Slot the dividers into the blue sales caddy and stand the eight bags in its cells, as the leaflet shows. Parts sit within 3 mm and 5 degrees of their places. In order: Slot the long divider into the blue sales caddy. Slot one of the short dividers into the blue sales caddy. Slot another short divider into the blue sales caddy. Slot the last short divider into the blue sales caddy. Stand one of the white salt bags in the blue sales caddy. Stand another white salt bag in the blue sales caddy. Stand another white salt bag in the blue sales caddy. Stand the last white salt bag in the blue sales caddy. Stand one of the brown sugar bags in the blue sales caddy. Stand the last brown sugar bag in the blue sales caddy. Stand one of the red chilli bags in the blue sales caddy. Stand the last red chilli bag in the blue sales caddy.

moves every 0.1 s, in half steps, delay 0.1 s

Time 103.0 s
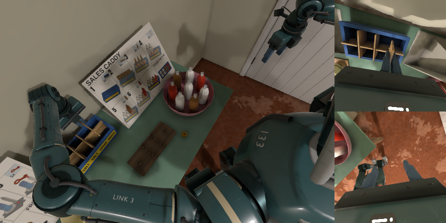C563 R602636377500600500588500548070e672590350 L402657313500600500554500584004e442591251

L500500498
L500504500
L498516502
L497532504
L499540504
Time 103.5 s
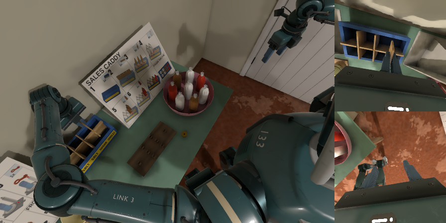C563 R602636377500600500588500548070e672590350 L402661314500600500554500584004e442592252

L500540502
L500538500
L500538500
L500546500
L500550500500498500500
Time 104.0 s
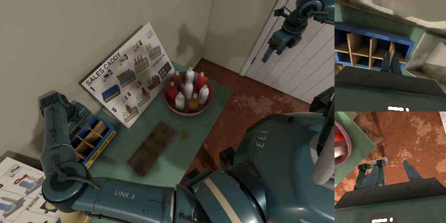C563 R602636377500600500588500548070e672590350 L402671314500600500554500584004e442597253

L500544500
L500528500
L500514500
Re500500500 Le501494504
hold
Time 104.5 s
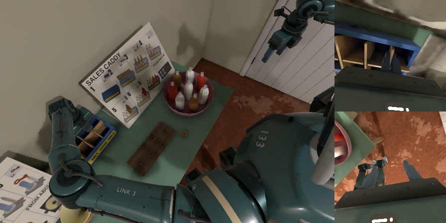C563 R603636377500600500588500548070e672590350 L402677313500600500553500584004e442599255

hold
L500502500500500500521
hold
hold
hold
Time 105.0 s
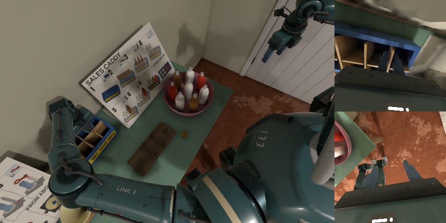C563 R602636377500600500588500548070e672590350 L402678314500600500553500584024e442599255

L500500500
hold
hold
hold
L500478500
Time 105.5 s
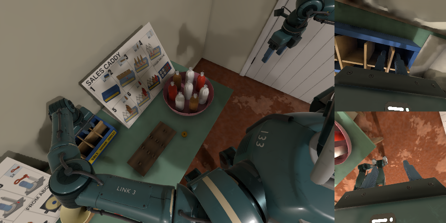C563 R602636377500600500588500548070e672590350 L402678314500600500553500585025e442599255

L502452500500502500500
L513424505
L529410508500506500530
L554416516500510500500
L577438523500514500500e501466486
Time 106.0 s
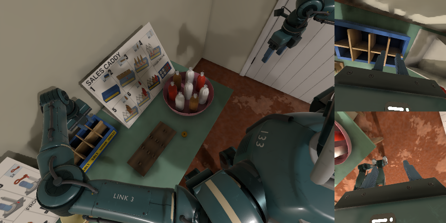C563 R602636377500600500588500548070e672590350 L408659316500600501557500582037e442591250

L594466528498518500500e503472494
L604486532498520500500e504484503
L605498534498520500500e504492513
L605500534500520500500e506486522
L605502534500518500500
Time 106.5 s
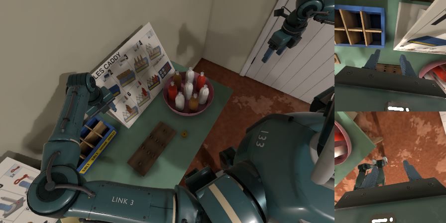C563 R602636377500600500588500548070e672590350 L434655325499600500570500571055e443586252

L605500534500518500500
L605500534500520498500
L605502534500520498500
L606502533500520500500e518488552
L605500534500520500500e524484557
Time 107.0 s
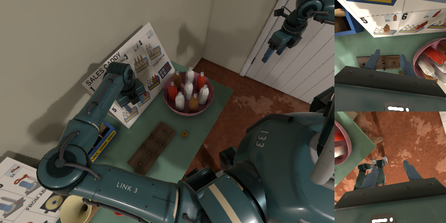C563 R602636377500600500588500548070e672590350 L463655334499600500582500557055e446584263

L605500534498520500500e528490564
L605500534498518498500e532492565
L604500532500518498500e536494566
L603500534502520500500e541494565
L596502531500522500500e543498563
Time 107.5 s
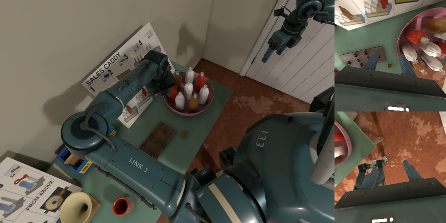C563 R602636377500600500588500548070e672590350 L493655345499600500592501540055e455582281

L585500526500520500500e540500555
L559500520500516498500e530498536
L537500511500512498500e518502522
L517500505e508502510
hold
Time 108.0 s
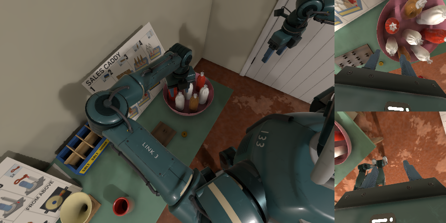C563 R602636377500600500588500548070e672590350 L505655348500600500595500530055e462582290

hold
hold
L500518502
L501540504
L501560504
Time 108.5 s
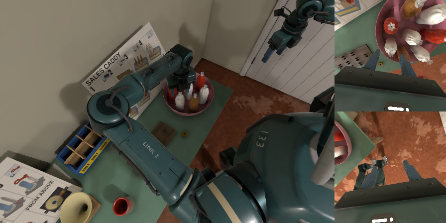C563 R602636377500600500588500548070e672590350 L505660349500600500595500530055e462584291

L500568502500500500495
L500556500
L500536500
L500518500
hold
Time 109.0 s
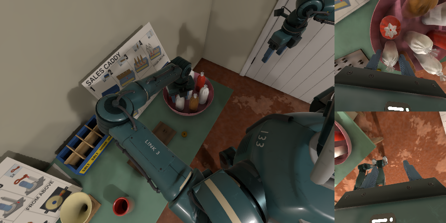C563 R602636377500600500588500548070e672590350 L505671349500600500595500530050e462591293

hold
L500498500500500500482
hold
hold
L500500500
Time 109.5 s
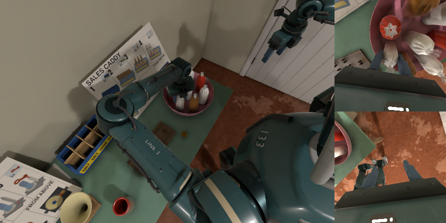C563 R602636377500600500588500548070e672590350 L505671349500600500595500530039e462591293

hold
hold
L500480500e502480498
L500454500500500500490e501468494
L496422497
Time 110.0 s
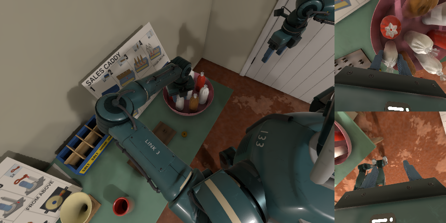C563 R602636377500600500588500548070e672590350 L505665349500600500595500530039e463587292

L487406491
L463414481
L441438468500502500500
L418466460e456484432
L407486454e455494426
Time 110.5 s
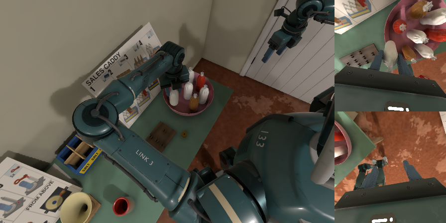C563 R602636377499600500588500548070e672590350 L493648343500600500596500529039e455579280

L404496451500502500500e456504422
L404498451e462510423
L402500451500502502500e466512422
L402500451e472516425
L404498451500502500500e477514428
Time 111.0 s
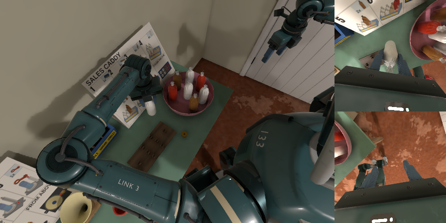C563 R602636377500600500588500548070e672590350 L467648329500600500596500528039e445582259

L403498453e483514431
L401498453500502500500e487514439
L404498451e491516443
L404498451500502502500e494512448
L404500451
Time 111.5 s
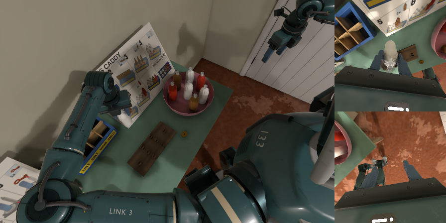C563 R602636377499600500588500548070e672590350 L439648315500600500597500525039e442586242

L401498453500502500500
L403498453
L404498451500502500500
L404500451
L403500453e500504490
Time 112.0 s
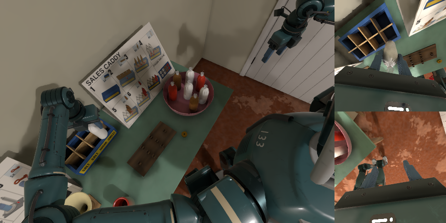C563 R602636377500600500588500548070e672590350 L416648303501600500597499524039e441590232

L403498453500502502500e501498496
L403496453
L405498453500502500500
L412500459500502500500
L423500465502502502500
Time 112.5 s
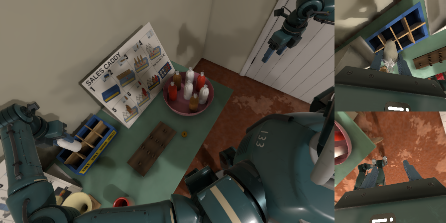C563 R602636377500600500588500548070e672590350 L391648289501600500597499523039e441591235

L446498475
L466498485500502502500
L485498495
hold
hold
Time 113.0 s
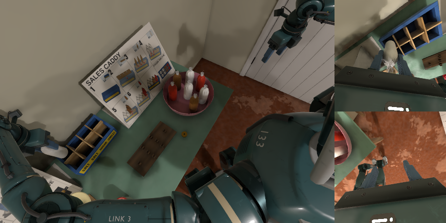C563 R602636377500600500588500548070e672590350 L382648285500600500598500521039e441591238

hold
L500510502
L500526502
L500552502
L500570502e499518506
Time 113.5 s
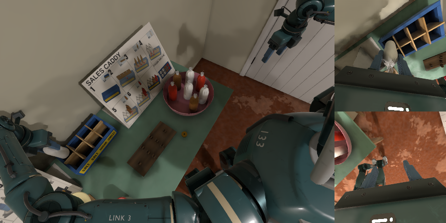C563 R602636377500600500588500548070e672590350 L382654286500600500598500521039e441593239

L498574500e498518510
L500566502
L500548500
L500526500
L500508500
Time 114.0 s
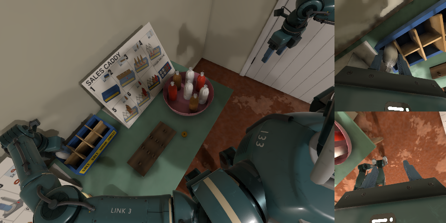C563 R602636377500600500588500548070e672590350 L382669285500600500598500521039e440598241

L502502502
hold
hold
L500500500500500500500
hold
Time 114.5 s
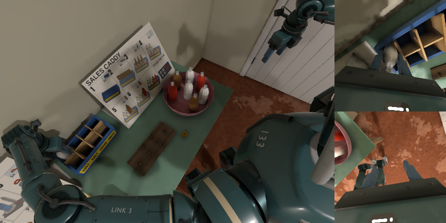C563 R602636377500600500588500548070e672590350 L382669285499600499598501521039e440598241

hold
hold
L500500500500500500510
L500500500500500500509
hold
